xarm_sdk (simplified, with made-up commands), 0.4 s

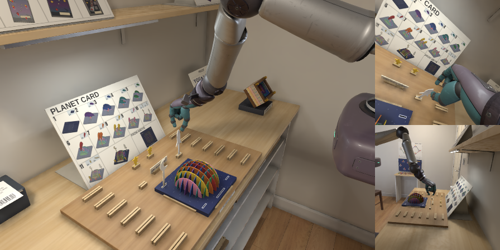R 653 -62 153, 10 0 -99, 99 -11 10, 10, tips 15 29 125, 15 65 125, 7 44 74, -10 41 65, -21 39 60. Base. Camera 151 656 632, 48 -74 -48, -84 -55 1
arm.set_servo_cartesian([653.0, -62.4, 152.8, 174.1, -0.6, 83.9])
arm.set_gripper_position(92)
arm.move_thumb(15.0, 29.0, 124.5)
arm.move_index(15.3, 64.8, 125.4)
arm.move_middle(6.5, 44.0, 74.1)
arm.move_ring(-9.7, 40.8, 65.4)
arm.move_little(-20.9, 38.6, 59.7)
base.move(0.0, 0.0, 0.0)

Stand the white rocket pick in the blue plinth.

arm.set_servo_cartesian([653.1, -62.7, 120.7, 174.0, -0.6, 83.4])
arm.set_gripper_position(19)
arm.move_thumb(14.9, 35.0, 124.5)
arm.move_index(15.3, 59.8, 125.4)
arm.move_middle(6.5, 44.1, 73.8)
arm.move_ring(-9.7, 40.8, 65.3)
arm.move_little(-21.3, 38.7, 58.9)
base.move(0.1, -0.1, 0.0)
